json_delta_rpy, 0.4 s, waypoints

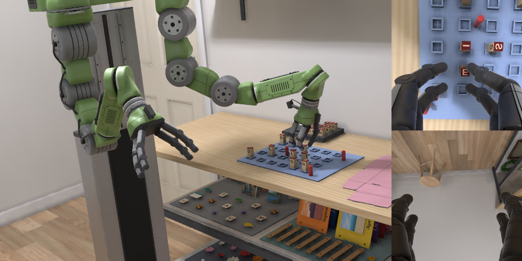R 567 -239 1083, 71 0 -71, 0 100 0, 126, tips 18 -74 147, 18 74 147, -18 74 147, -18 -74 147. L 378 469 890, -28 0 -96, -4 100 1, 27, tips 18 22 147, 18 -22 147, -18 -22 147, -18 22 146. Base. Camera 1615 -940 1518, -76 58 -28, 63 77 -10

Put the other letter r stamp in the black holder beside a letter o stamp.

{"right": {"position": {"x": -0.2, "y": -0.1, "z": 0.0}, "rotation": {"roll": 0.1, "pitch": 0.0, "yaw": 0.1}}, "left": {"position": {"x": 34.3, "y": -44.0, "z": -17.4}, "rotation": {"roll": -0.8, "pitch": 0.5, "yaw": 0.0}, "thumb": {"thumb_x": 0.0, "thumb_y": -0.1, "thumb_z": -0.1}, "index": {"index_x": 0.0, "index_y": -0.1, "index_z": 0.0}, "middle": {"middle_x": 0.0, "middle_y": 0.0, "middle_z": -0.4}, "ring": {"ring_x": 0.0, "ring_y": -0.2, "ring_z": -0.1}}, "base": {"forward": -0.1, "left": 0.0, "turn_left": 0.0}}
